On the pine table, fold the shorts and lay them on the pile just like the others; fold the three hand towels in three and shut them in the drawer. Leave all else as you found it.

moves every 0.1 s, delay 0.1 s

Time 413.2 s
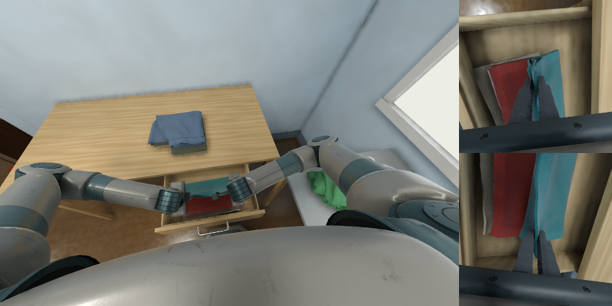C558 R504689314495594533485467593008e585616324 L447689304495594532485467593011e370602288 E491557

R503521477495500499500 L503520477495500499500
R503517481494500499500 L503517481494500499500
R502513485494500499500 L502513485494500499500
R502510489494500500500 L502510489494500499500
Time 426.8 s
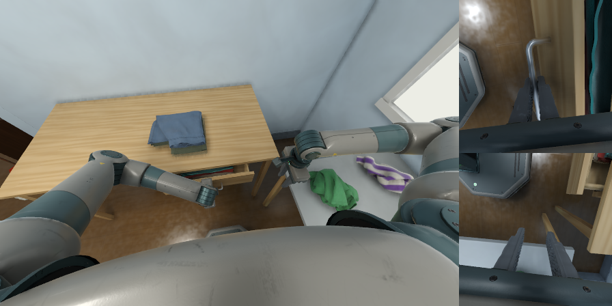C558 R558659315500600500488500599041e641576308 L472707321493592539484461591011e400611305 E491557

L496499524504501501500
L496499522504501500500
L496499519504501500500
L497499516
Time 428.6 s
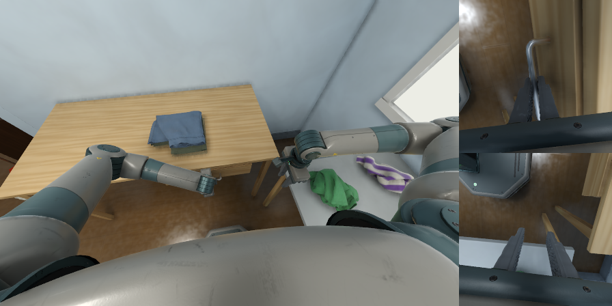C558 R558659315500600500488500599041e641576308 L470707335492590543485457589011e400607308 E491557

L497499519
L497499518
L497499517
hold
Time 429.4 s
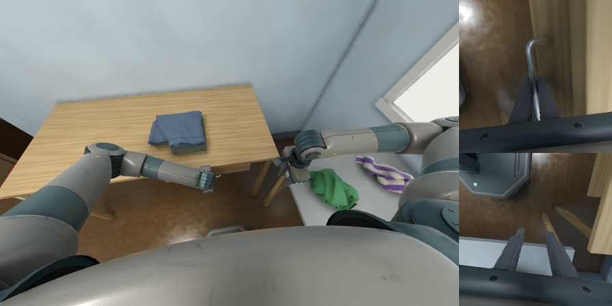C558 R558659315500600500488500599041e641576308 L469707339493590543485456589011e400606309 E491557

L500497499
L501490490
L502479486
L503469481e496489505
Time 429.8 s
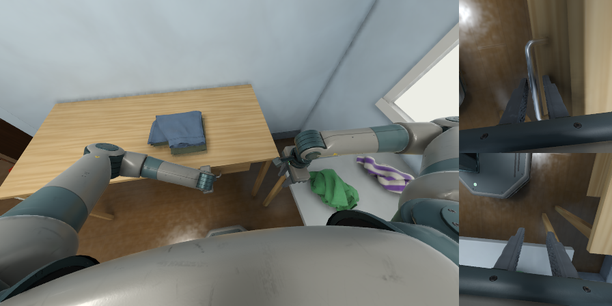C558 R558659314500600500488500599041e641576307 L469706338493590544485455588028e400606308 E491557

L503464480
L502460480499500500500
L502458480498500500504
L502456480496500500500
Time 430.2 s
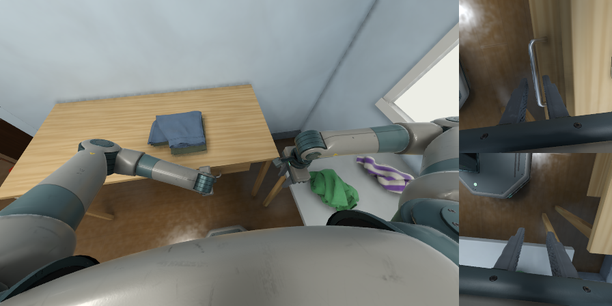C558 R558659314500600500488500599041e641576307 L470695332493589544485455588028e398602309 E491557

L502456479495500500500
L497459476493500499500e490477508
L490462472491501499504
L478466468490501499500
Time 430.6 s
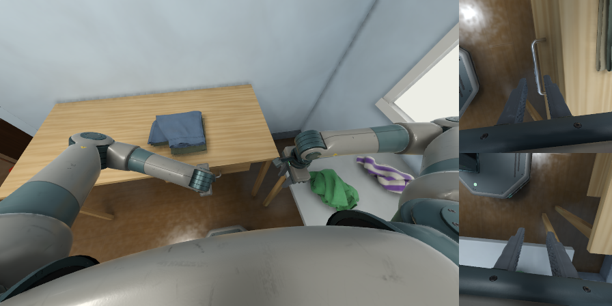C558 R558659314500600500488500599041e641576307 L471682325494592539485460591036e395597311 E491557

L467468464489502499500
L459471462489502499500
L454473462489502498504
L454476465489502498500e448467475
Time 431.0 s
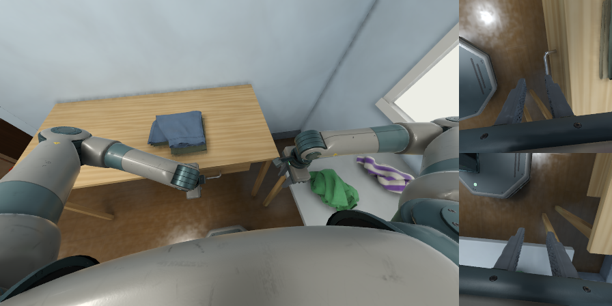C558 R558659314500600500488500599041e641576307 L461672315496596529487471595040e385589309 E491557

L456479468489501498500
L461483473490501499500
L466486477492500499500
L470488480493500500500
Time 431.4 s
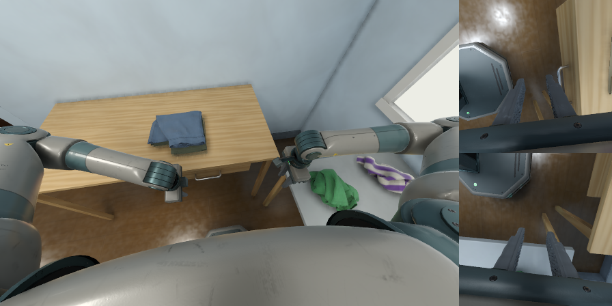C558 R558658314500600500488500599041e641576307 L448666306498598518488482598040e369579301 E491557

L473489483494500500503
L475492485494500500500
L478494487495500499500
L484496491496500500500
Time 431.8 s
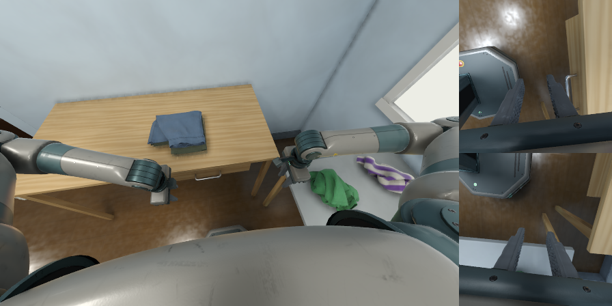C558 R558658314500600500488500599041e641576307 L440663300498599511488489599043e360573294 E491557

hold
L496499497499500500500
hold
hold
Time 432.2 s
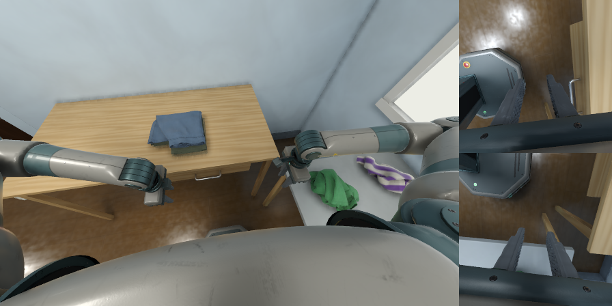C558 R558658314500600500488500599041e641576307 L437662299499600509488491599043e357571290 E491557

hold
hold
hold
hold
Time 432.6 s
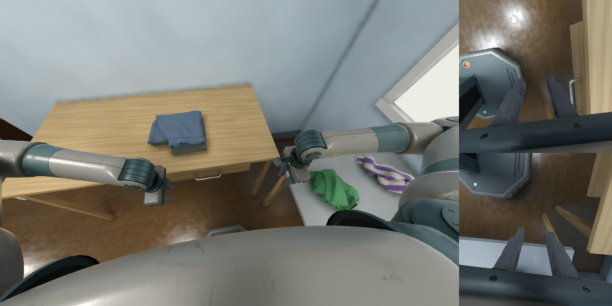C558 R558658314500600500488500599041e641576307 L437662299499600509488491599043e356571290 E491557

hold
hold
hold
hold
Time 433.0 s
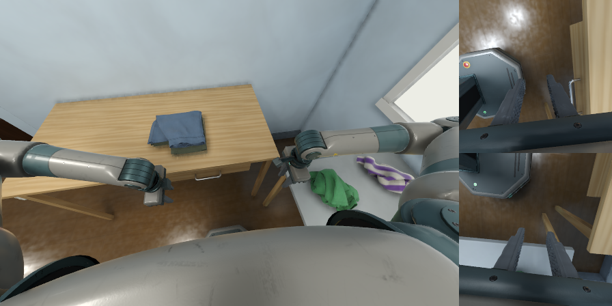C558 R558658314500600500488500599041e641576307 L437662299499600509488491599043e356571290 E491557

done
